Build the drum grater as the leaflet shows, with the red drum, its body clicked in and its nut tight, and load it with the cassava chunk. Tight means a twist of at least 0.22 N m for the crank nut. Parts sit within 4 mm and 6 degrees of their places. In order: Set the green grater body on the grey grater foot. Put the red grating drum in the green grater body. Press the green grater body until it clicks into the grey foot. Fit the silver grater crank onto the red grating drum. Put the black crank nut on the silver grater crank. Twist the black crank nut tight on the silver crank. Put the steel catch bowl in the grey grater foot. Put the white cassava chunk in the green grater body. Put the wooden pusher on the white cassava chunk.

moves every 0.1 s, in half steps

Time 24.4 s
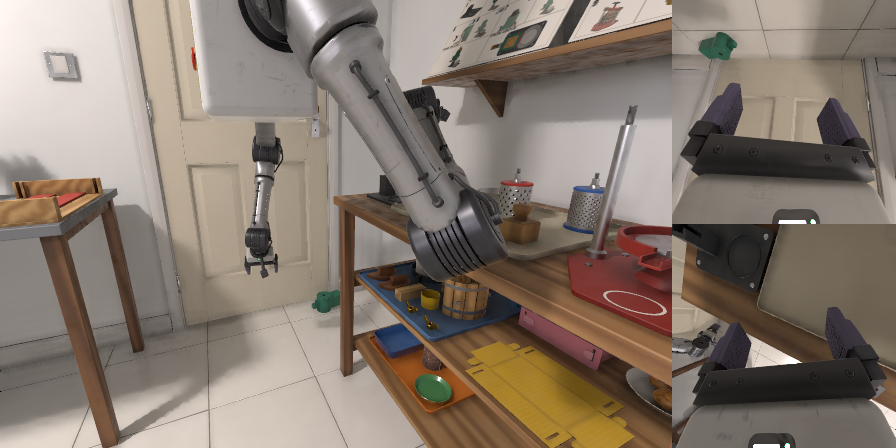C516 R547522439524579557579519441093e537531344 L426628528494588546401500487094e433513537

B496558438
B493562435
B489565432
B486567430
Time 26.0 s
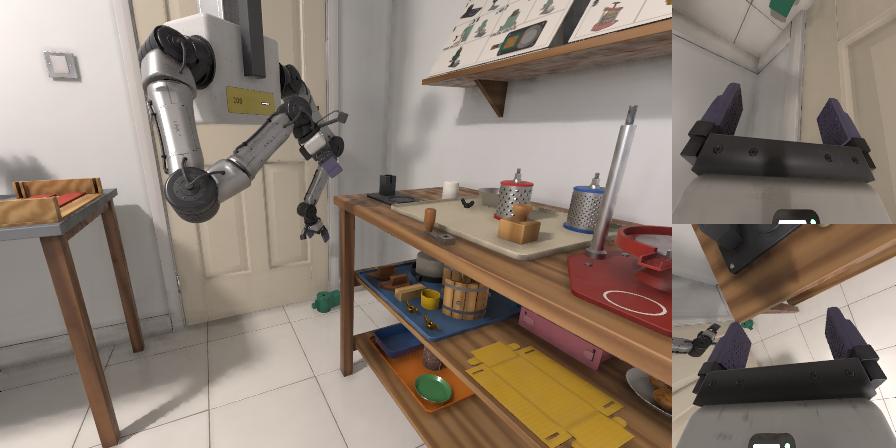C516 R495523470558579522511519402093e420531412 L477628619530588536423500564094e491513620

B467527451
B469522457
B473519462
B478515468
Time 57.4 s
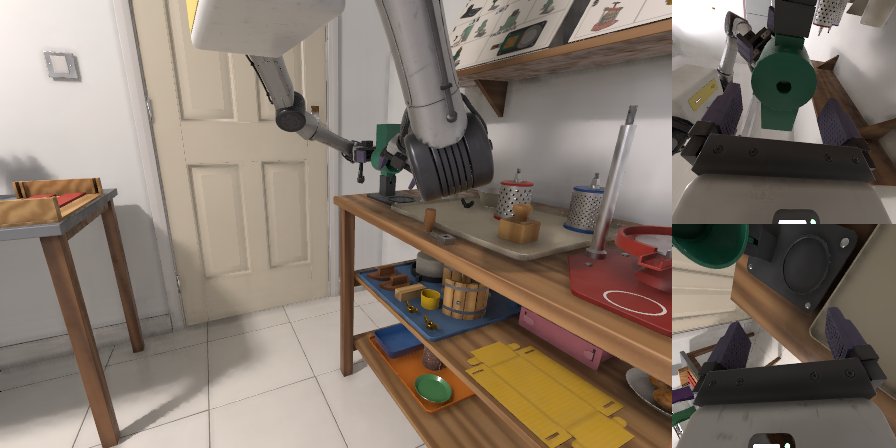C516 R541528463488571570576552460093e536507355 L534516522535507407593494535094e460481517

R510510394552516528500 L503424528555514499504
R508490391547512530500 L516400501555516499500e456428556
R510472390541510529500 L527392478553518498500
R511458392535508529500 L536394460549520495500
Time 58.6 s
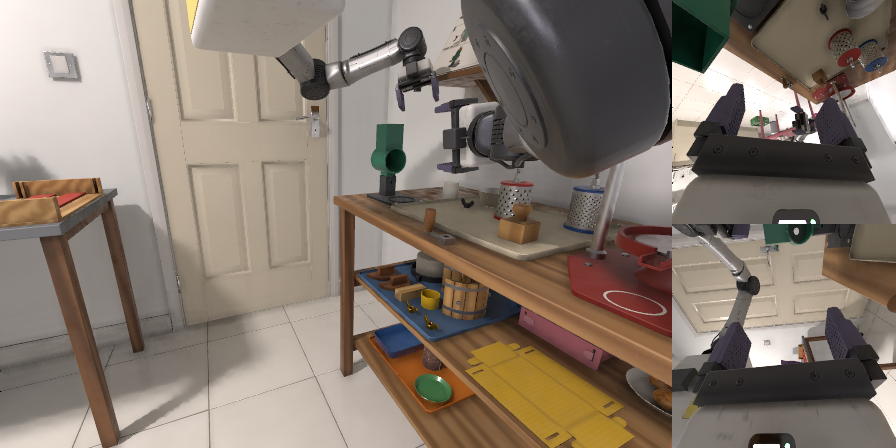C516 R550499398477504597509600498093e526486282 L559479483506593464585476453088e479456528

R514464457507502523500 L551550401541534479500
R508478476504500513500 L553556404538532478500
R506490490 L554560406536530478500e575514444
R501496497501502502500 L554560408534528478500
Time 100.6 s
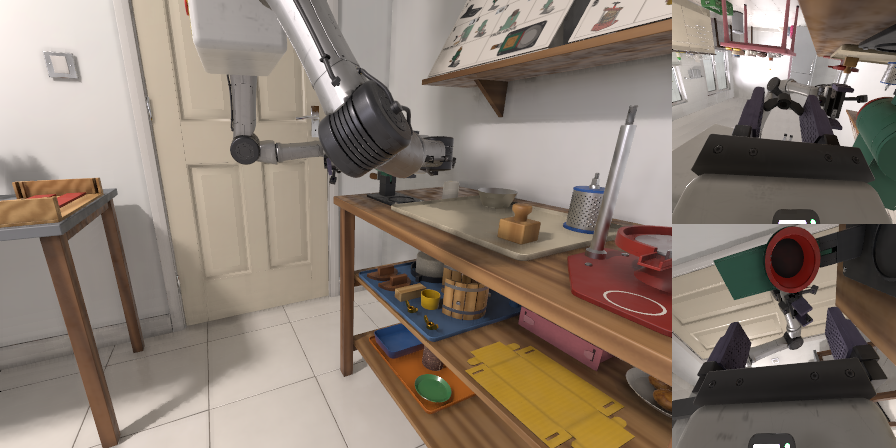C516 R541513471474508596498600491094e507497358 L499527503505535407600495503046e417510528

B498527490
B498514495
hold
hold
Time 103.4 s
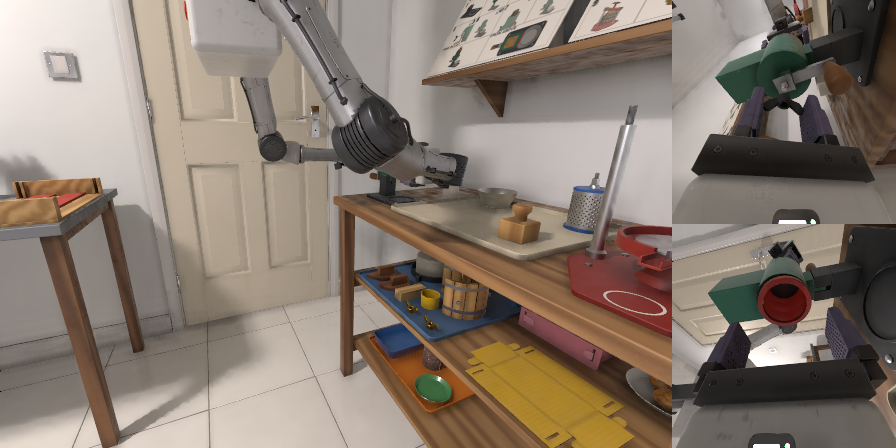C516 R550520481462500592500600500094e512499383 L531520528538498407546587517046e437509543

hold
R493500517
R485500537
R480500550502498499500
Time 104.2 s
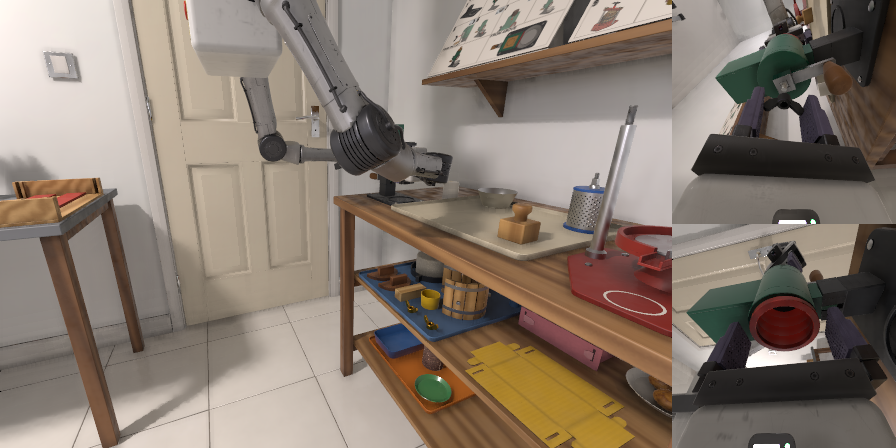C516 R545520494461499592500600501094e511501391 L531520527538498407546587517046e437509543

R497500504500500500460
R500500500
R500500500500500500460
R500500500500500500460
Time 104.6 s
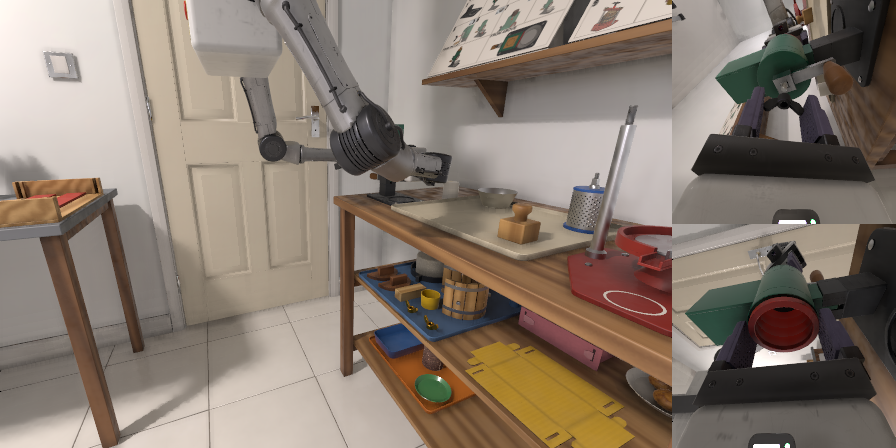C516 R545520494461500592500600501077e511501391 L531520527538498407546587517046e437509543

R500500500500500500490
R500500500500500500490
R500500500501500497490
R499500503510500475500
R497500508518500455500e495504507
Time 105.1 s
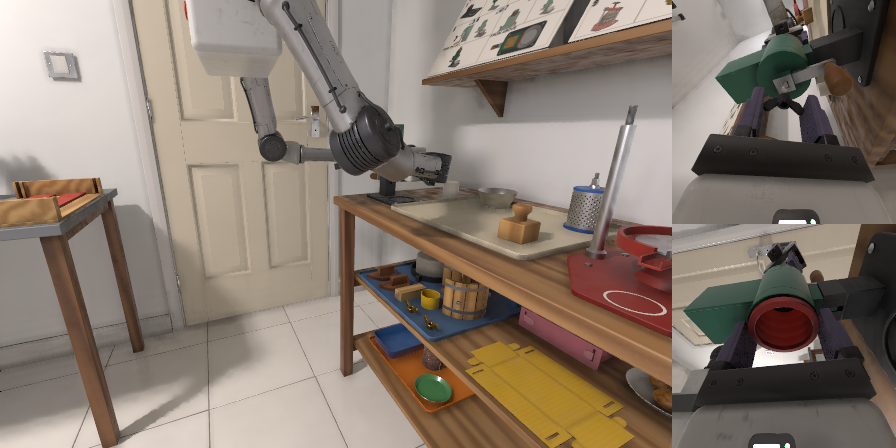C516 R545520494461500592503600502077e510502392 L531520527538498407546587517046e437509543

R496500506514502466500
hold
R498500505501500497500
hold
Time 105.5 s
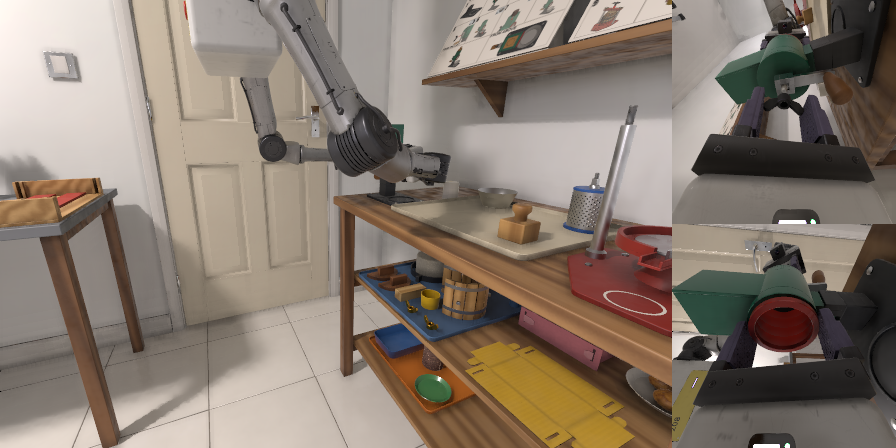C516 R545520494461500592523597510077e510502392 L531520527538498407546587517046e437509543

hold
hold
L504500494501498502500
L508498485
L509498482
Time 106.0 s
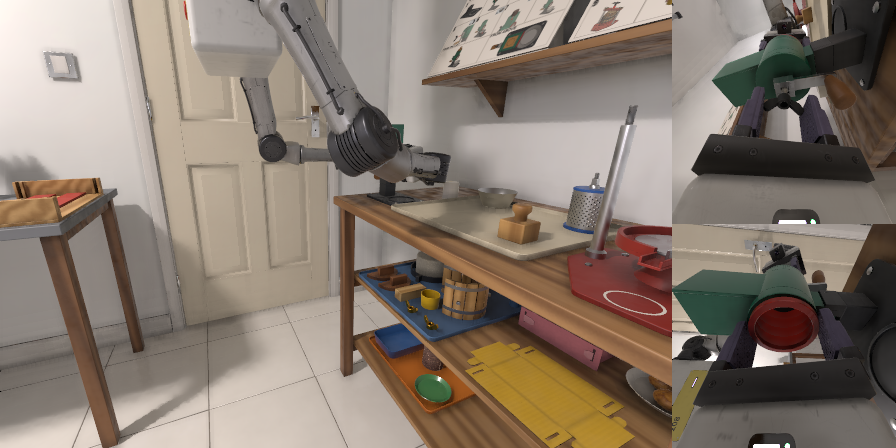C516 R545520494461500592523597510077e510502392 L532520525538499408545587518046e437509542

L508500485502500499500
L505500488
L504500491502500495500
L502500495512500471500
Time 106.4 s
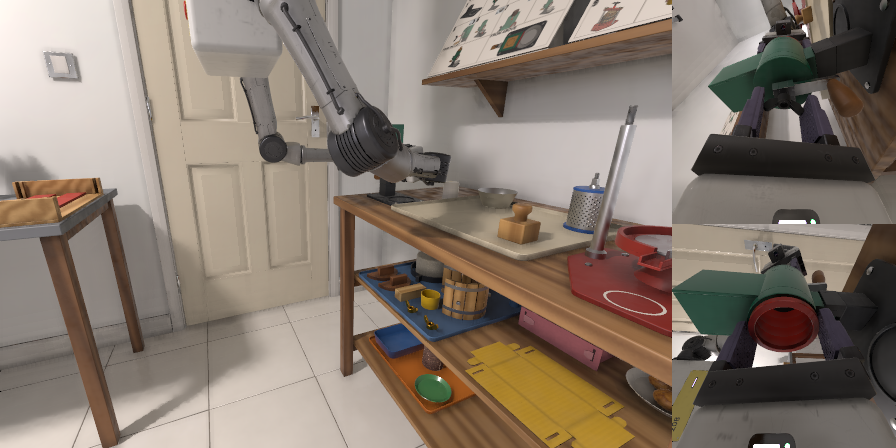C516 R545520494461500592524597510077e510502392 L533520522538499408549585520046e438510541

L500500496523500444500
L500500496533500419500
L500500496539500404500e507504479
L500500496543500398500
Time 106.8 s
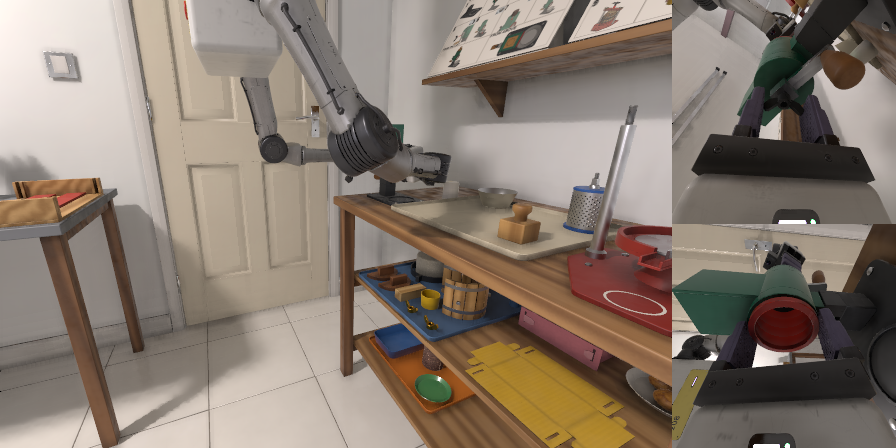C516 R545520494461500592524597510077e510502392 L533520522538499408587534536046e439510538

L501500497544500395500
L501500497542500396500
L501500497543500398500
R498500505 L501500497543500398500
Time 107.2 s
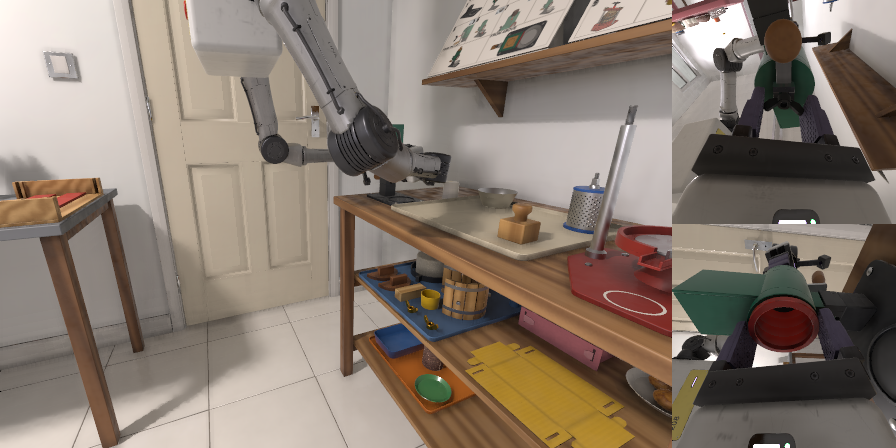C516 R545520494461500592524597510077e510502392 L533520522538500407582453533046e440511536

L501500497540500402500
L501500497531500424500
L501500497521500452500
L500500500510500475500
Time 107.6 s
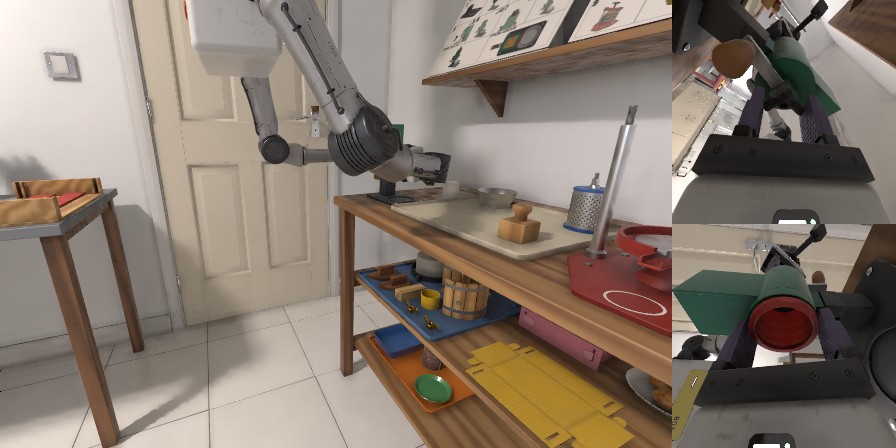C516 R545520494461500592524597510077e510502392 L533520522538501408551416520046e440511534

L497500504
L496500506
L497500508
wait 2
L499500503
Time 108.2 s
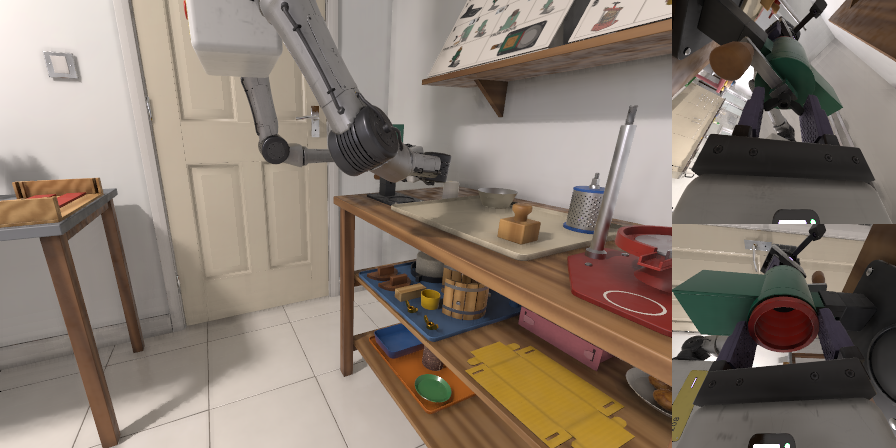C516 R545520494461500592524597510077e510502392 L533520522538500407547414519046e440511534

hold
hold
hold
L499500503500500500514
L497500504500500500513
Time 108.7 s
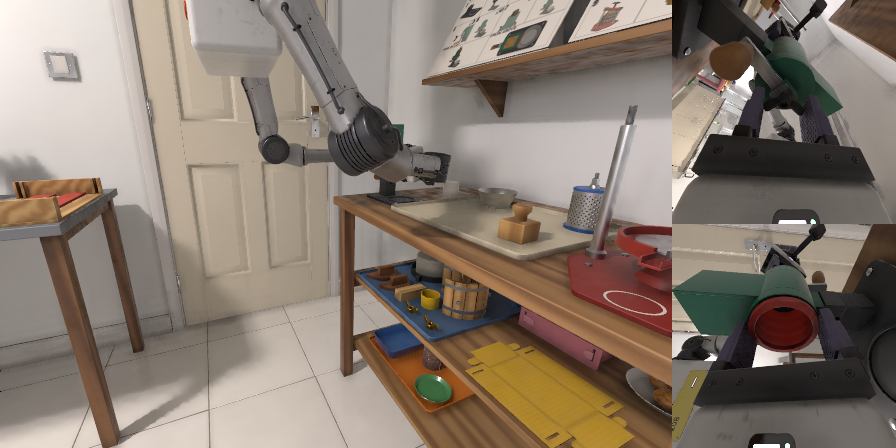C516 R545520494461500592524597510077e510502392 L533520522538500407547414519046e440511534

hold
hold
hold
hold
L502500504505500488500
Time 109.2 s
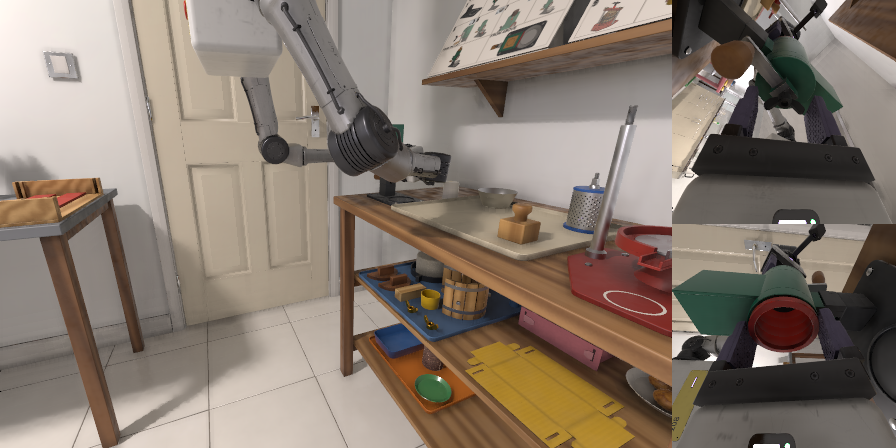C516 R545520494461500592524597510077e510502392 L533520522538500408547414519059e440511534

L507500505517498458500
L518496509526498436500
L528492511526500436500
L533486512519500453500
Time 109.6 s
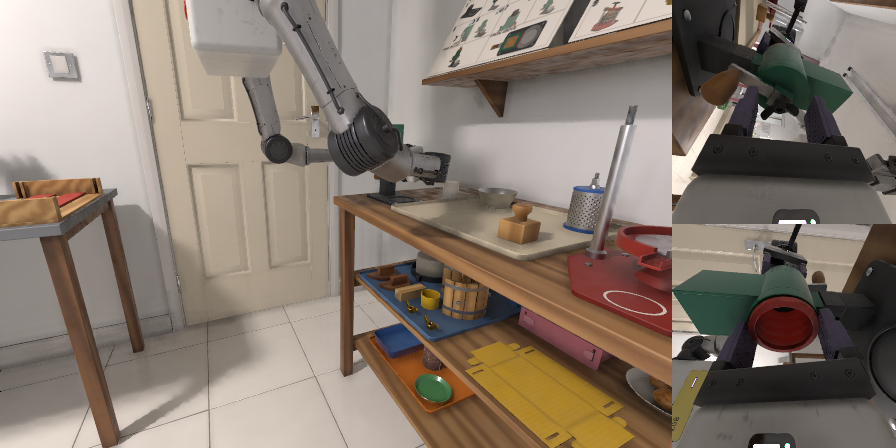C516 R545520494461500592524597510077e510502392 L536519524539500408511401505059e444510534

L529480512510500475500
L519474511
L511466508
L506462504
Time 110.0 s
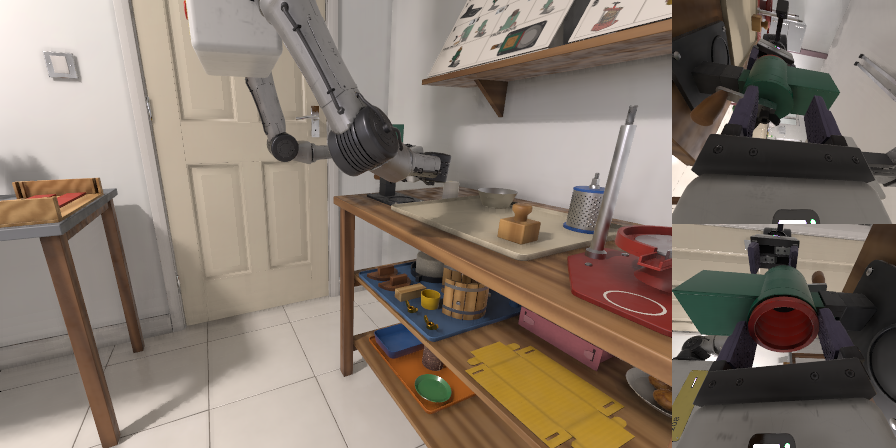C516 R545520494461500592524597510077e510502392 L541514526539500408500400500059e448509536

L498462501
L490466498
L477474494
L468484489
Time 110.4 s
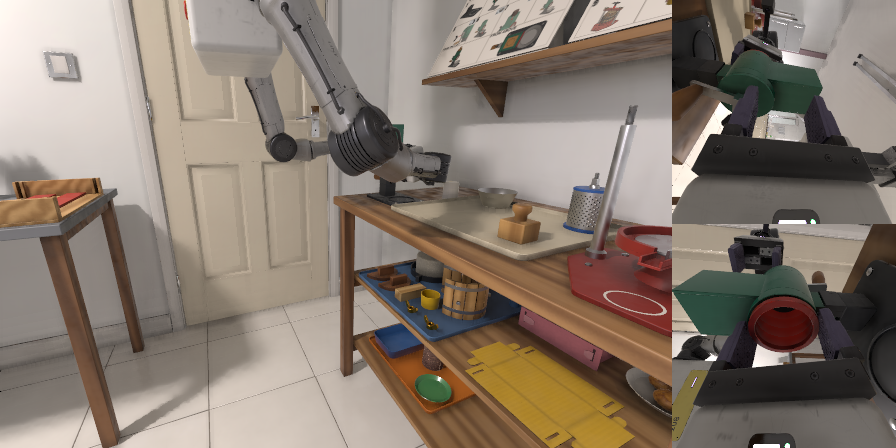C516 R545520494461500592524597510077e510502392 L539506525539500408500400500059e446510536

L462494488
L462498486
L459500485
R496500504 L462502486
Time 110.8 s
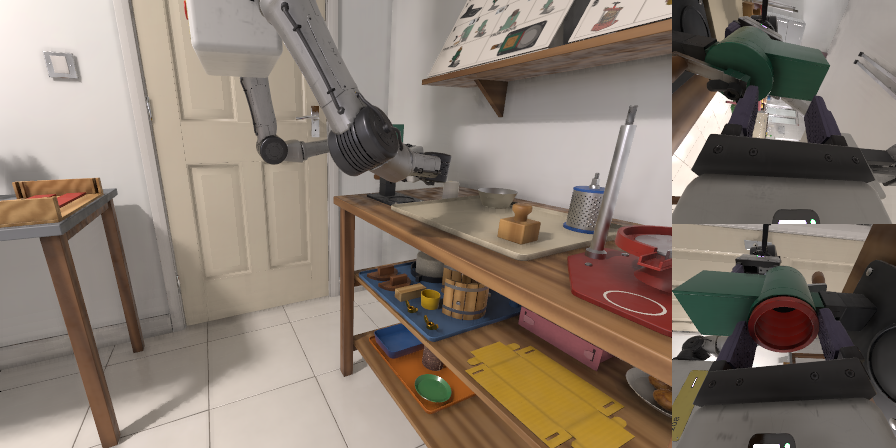C516 R545520494461500592524597510077e510502392 L531506521539500408500400500059e438511533

L465508488
L470516490
L479528493
L489538496
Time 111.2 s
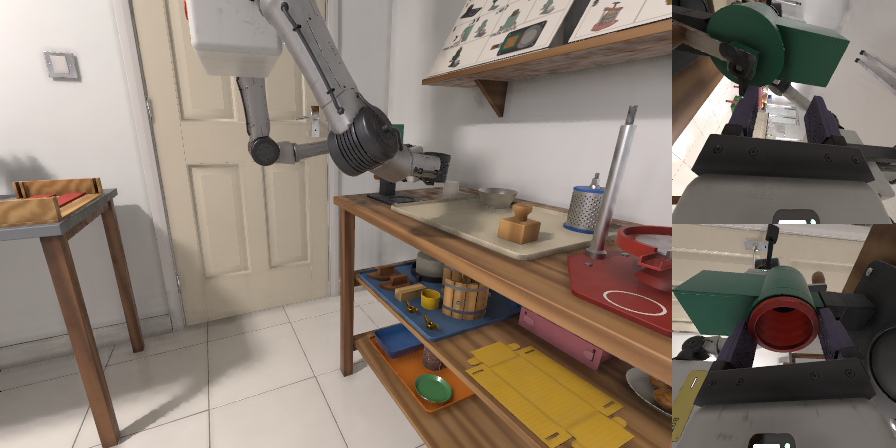C516 R545520494461500592524597510077e510502392 L525509519539500408500400500058e431512531

L500540500e504502491
L509536504e515500495
L521526510
L530516514
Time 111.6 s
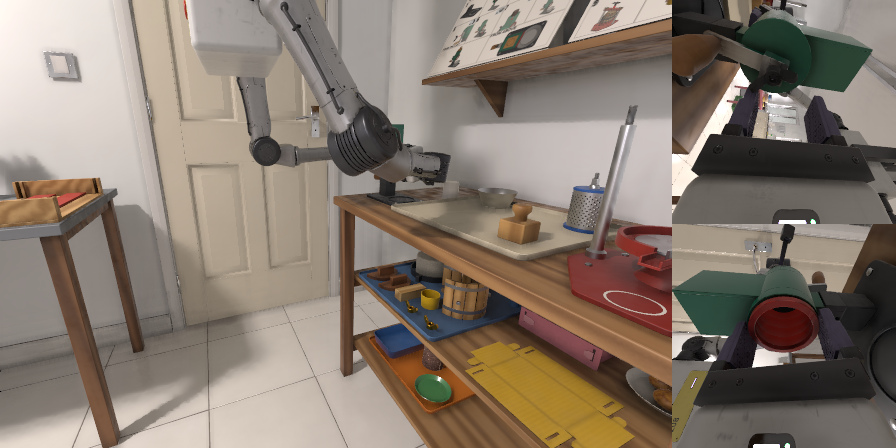C516 R545520494462500592524597510077e509502392 L527516519539499408500400501058e434512530

L538506517
L538502519
L538500519
L538498517
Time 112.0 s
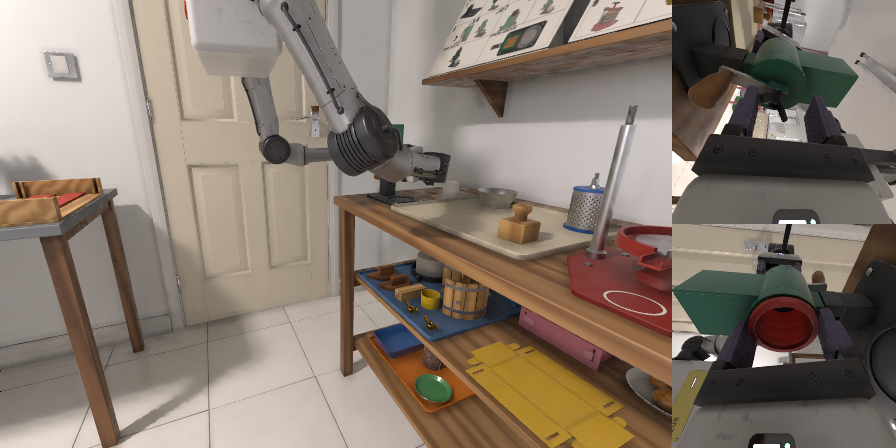C516 R545520494461500592524597510077e509502392 L535517523538499408500400501059e442511533

L535492516
L530482514
L519470511
L507464505
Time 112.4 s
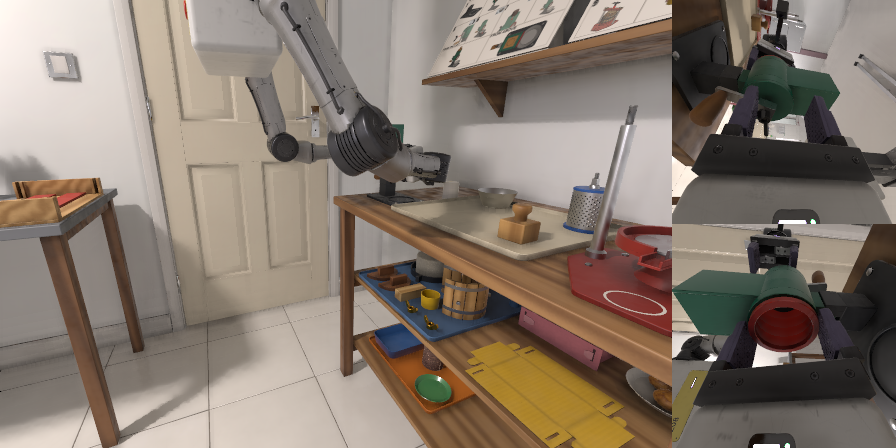C516 R545520494461500592524597510077e509502392 L541514525538500408500400500059e449509536

L498460501
L490464498
L479472493
L468484489
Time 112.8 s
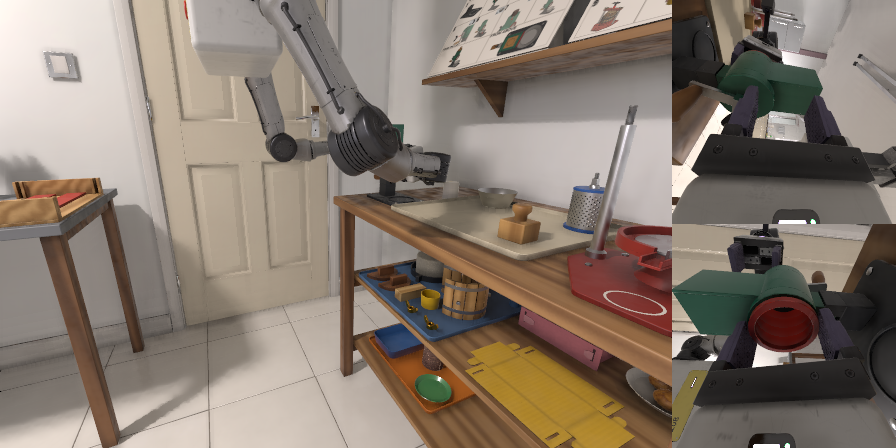C516 R545520494461500592524597510077e509502392 L540506524539500408500400500059e446510536

L462496486
L460500487
L460500487
L460502487
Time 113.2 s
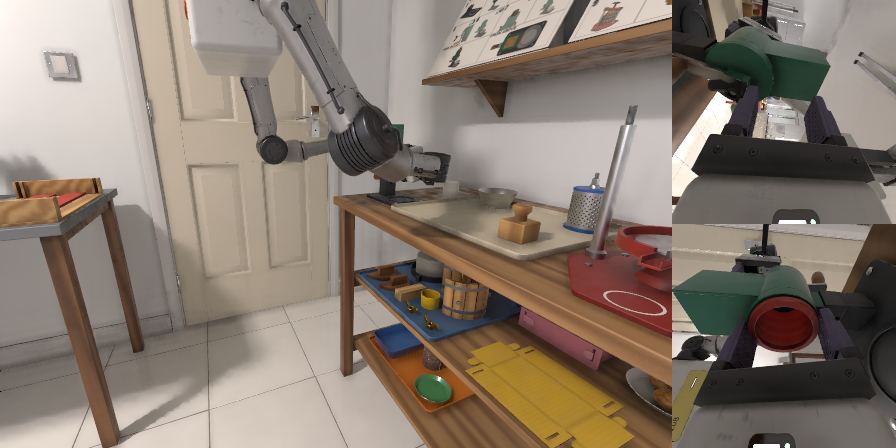C516 R545520494461500592524597510077e510502392 L531506521539500408500400500059e438511533

L464508487
L470516488
L480528492
L490536498e496504487
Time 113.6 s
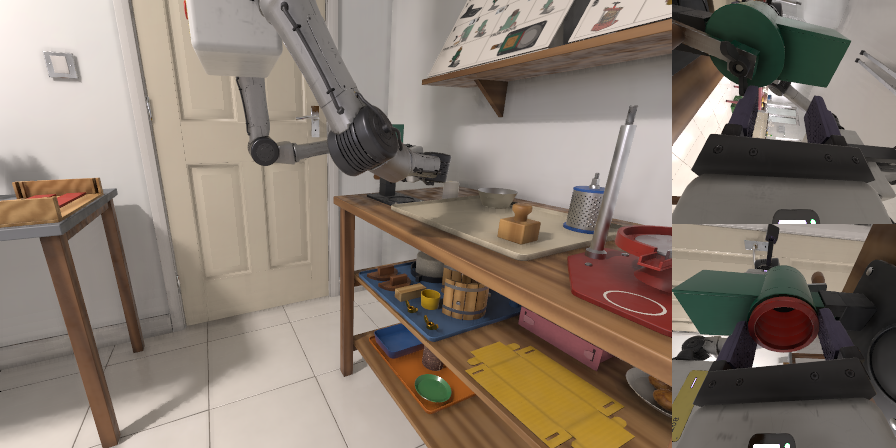C516 R545520494461500592524597510077e510502392 L525509518539500408500400500058e431512531

L501540502
L509538504
L521528510
L530514516
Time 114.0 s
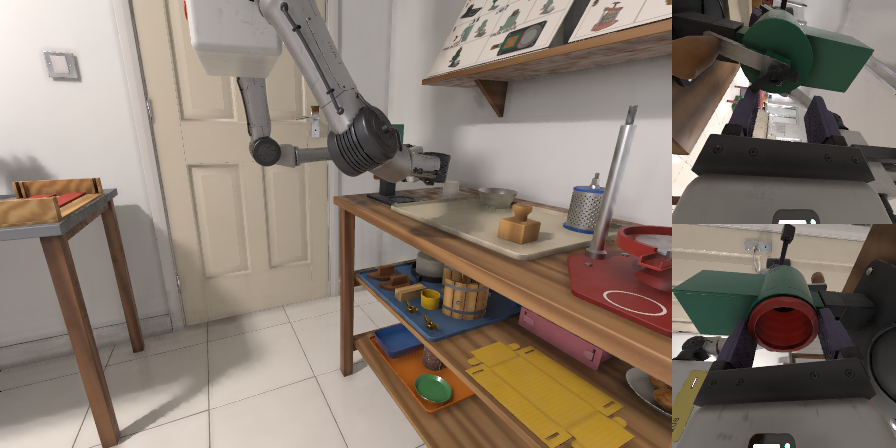C516 R545520494462500592524597510077e510502392 L527517519539499408500400501058e434512530

L538504517
L538500519
L538500519
L538498519
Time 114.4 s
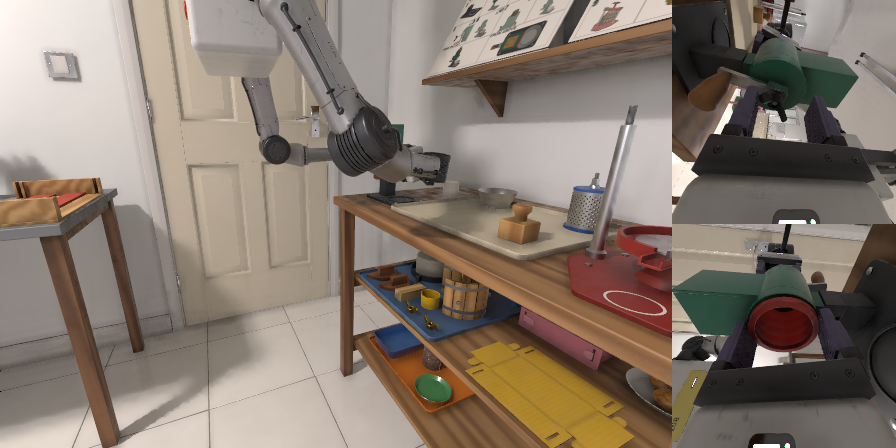C516 R545520494461500592524597510077e509502392 L535517522538499408500400501059e443511533

L535492516
L529482512
L518472509
L508464507
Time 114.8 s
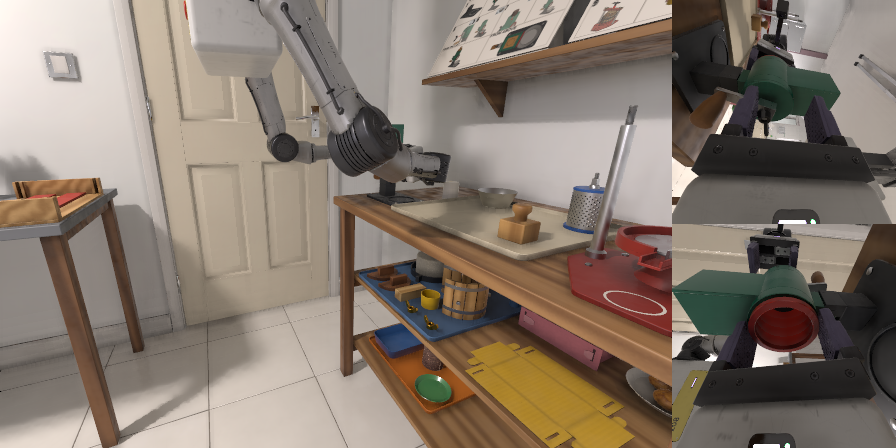C516 R545520494461500592524597510077e509502392 L541515525538500408500400500059e449509535

L499460503
L496464500
R498500505 L496480500
hold
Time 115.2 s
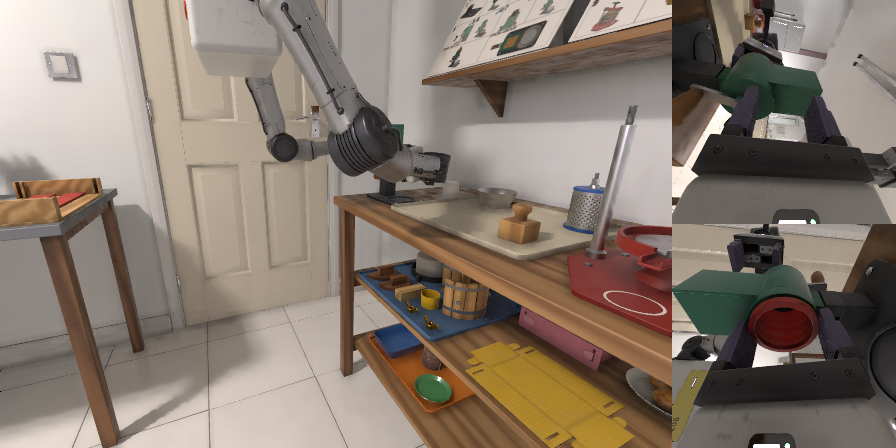C516 R545520494461500592524597510077e510502392 L541507525539500408500400500059e448509536

hold
hold
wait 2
L500502504
hold
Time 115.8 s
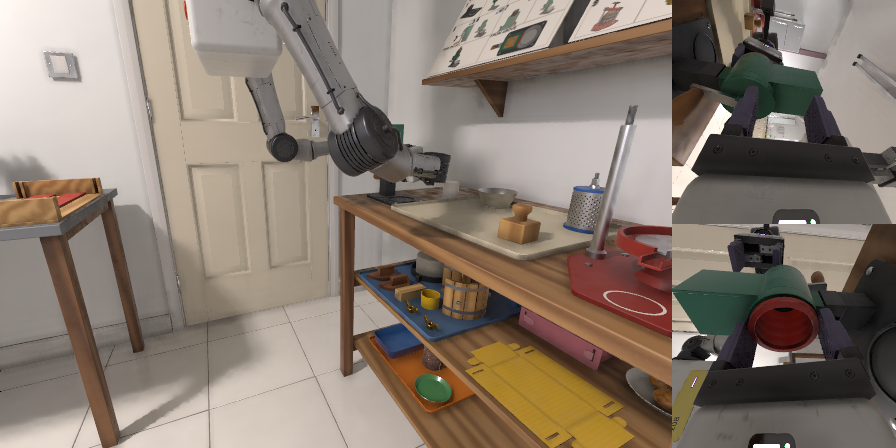C516 R545520494461500592524597510077e510502392 L541507525539500408500400500059e448509536

hold
hold
L487492496
L472488489
L462492486
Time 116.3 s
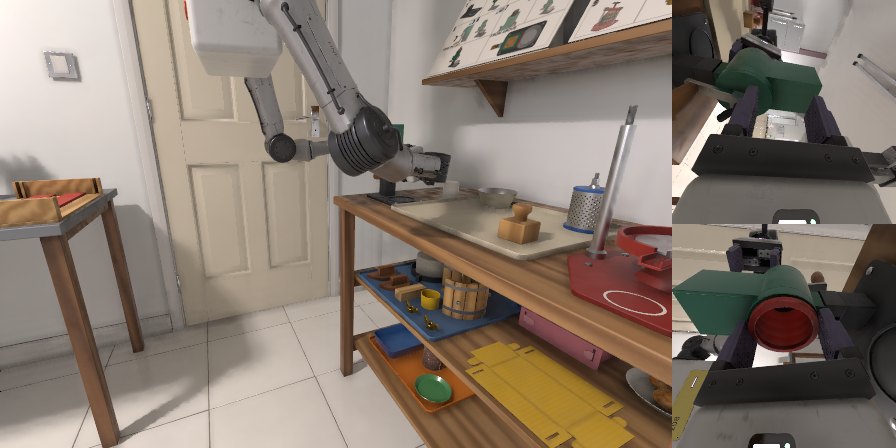C516 R545520494461500592524597510077e510502392 L538506524539500408500400500059e445510535

L460498487
L460500487
L462500486
L464504487
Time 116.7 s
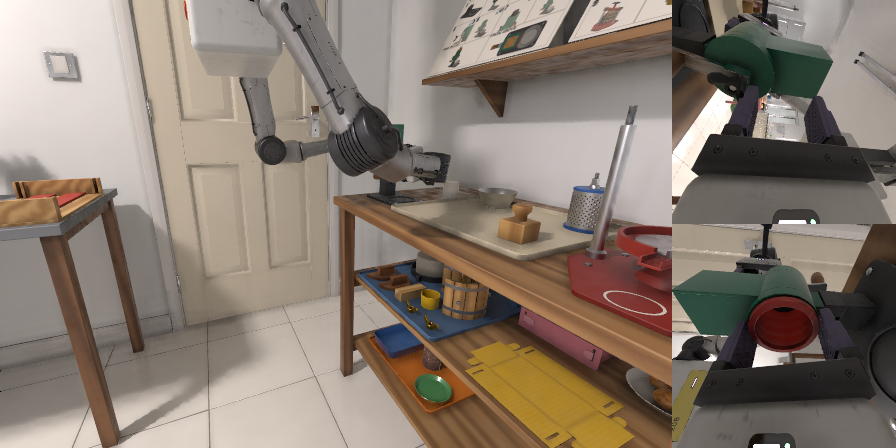C516 R545520494461500592524597510077e510502392 L531506521539500408500400500059e437512532

L467512488
L476526492
L487536496
L498540501
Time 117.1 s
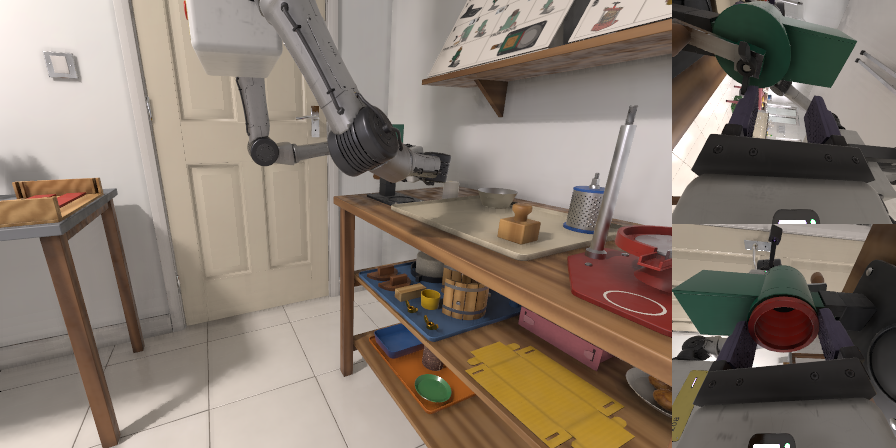C516 R545520494461500592524597510077e510502392 L525511518539500408499400500058e431512530

L506538504
L518528509e523498497
L529518512
L536508518
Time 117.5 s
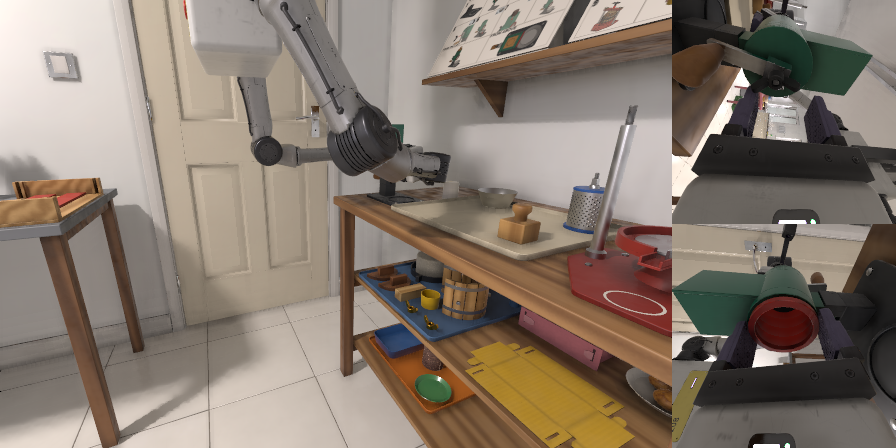C516 R545520494462500592524597510077e509502392 L528517519539499408500400501058e436512530

L538502519
L538500519
L538498519
L536494518
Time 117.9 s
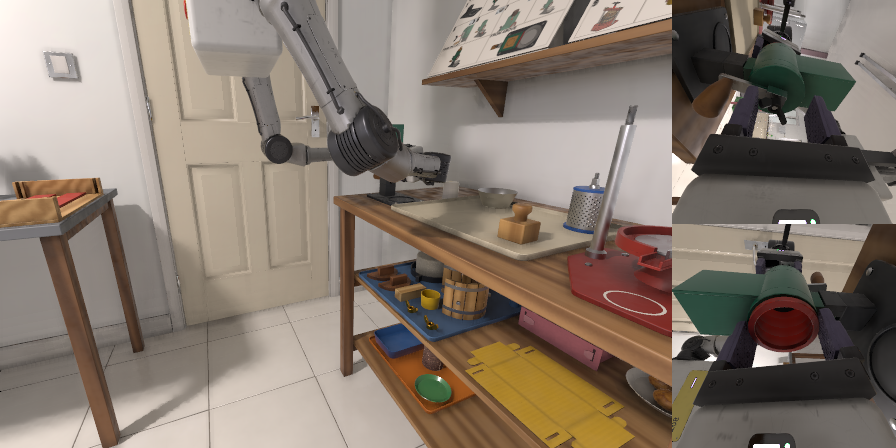C516 R545520494461500592524597510077e510502392 L537517523539499408500400501059e444510533

L532486515
L521474510
L512464505
L501460502
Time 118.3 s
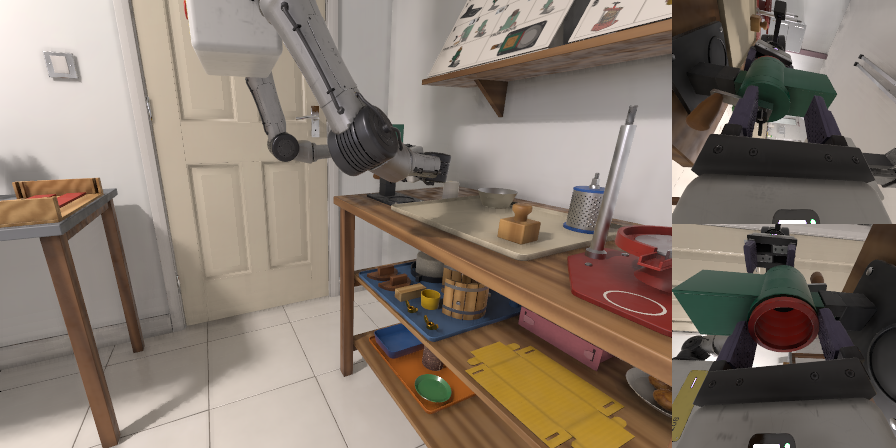C516 R545520494461500592524597510077e510502392 L542512525539500408500400500059e449509536

L493462499
L482470496
L470480490
L462492488
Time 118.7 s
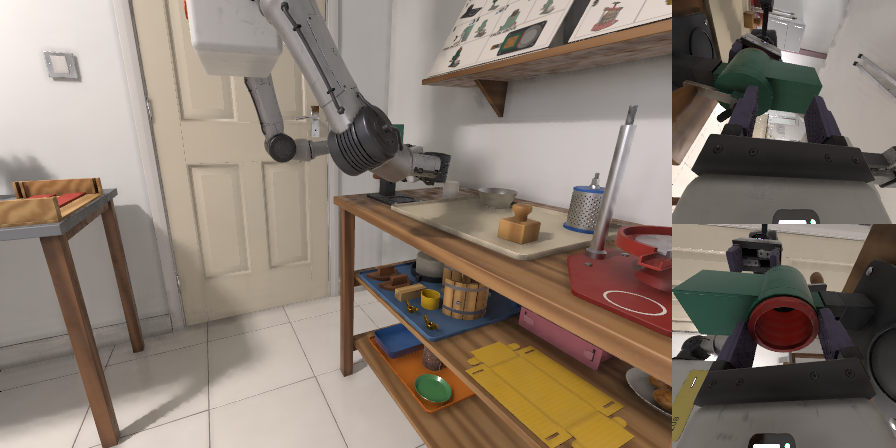C516 R545520494461500592524597510077e510502392 L539506524539500408500400500059e445510535

L462498486
L461500484
L459502485
L462506488
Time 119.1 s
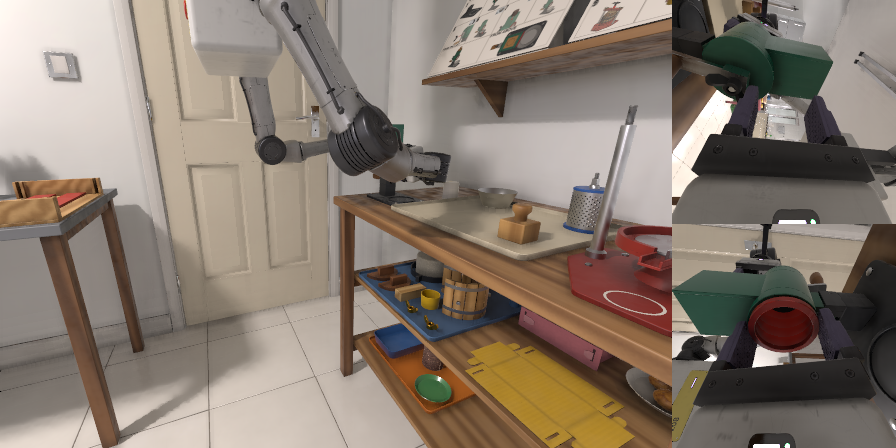C516 R545520494461500592524597510077e510502392 L530506520539500408500400500059e437512532

L468512489
L478526491
L487536496
L497540499
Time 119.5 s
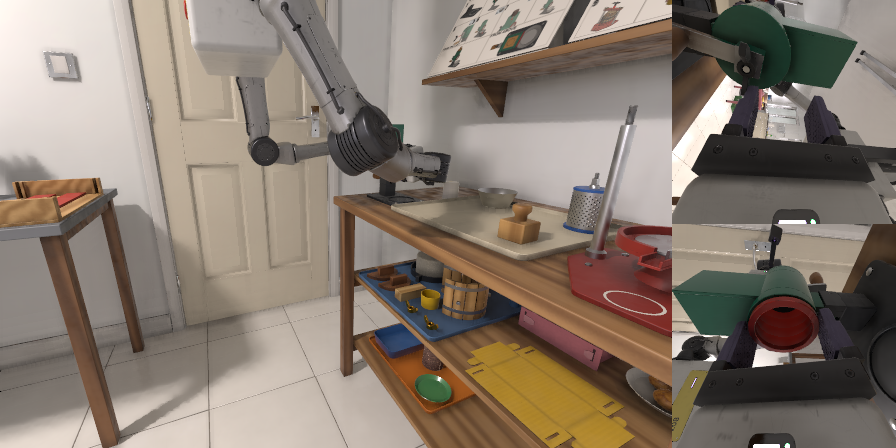C516 R545520494461500592524597510077e510502392 L525511518539500408499400500058e432512530

L504538503
L513524507
L516508510
L515500508
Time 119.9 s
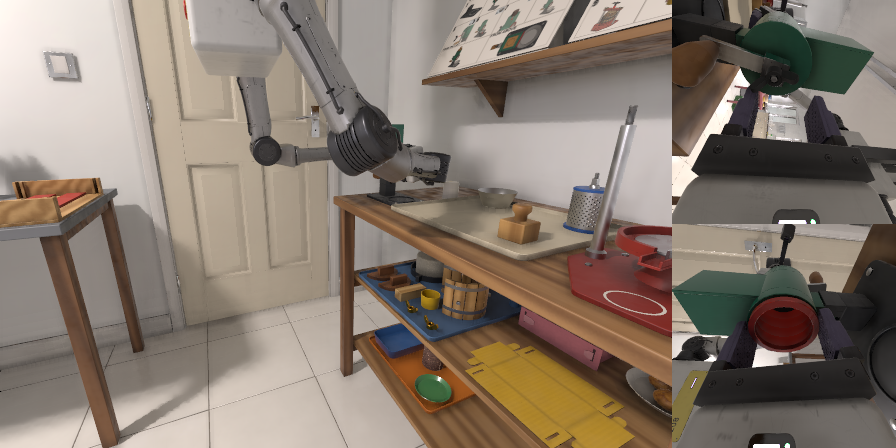C516 R545520494462500592524597510077e509502392 L527516519539499408500400501059e434512530

L510502506
L504512504
L502524504
L510522506
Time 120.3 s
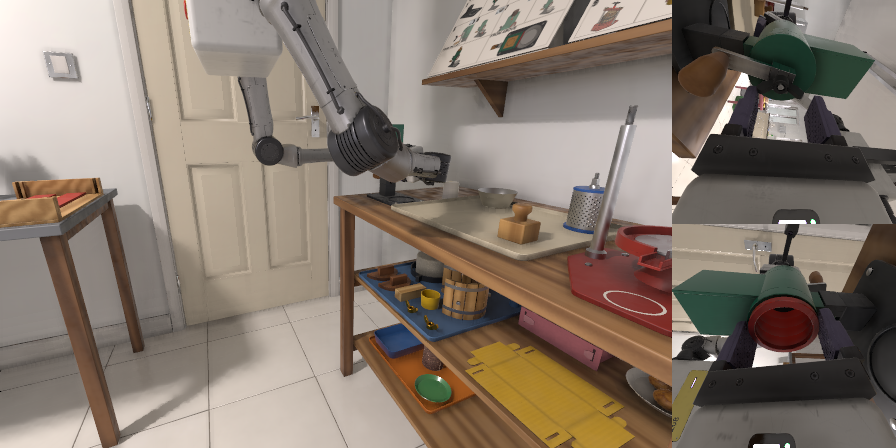C516 R545520494461500592524597510077e510502392 L529519519539500408500400500059e436512531

L522510509e527498500
L526502512
L521498510
hold
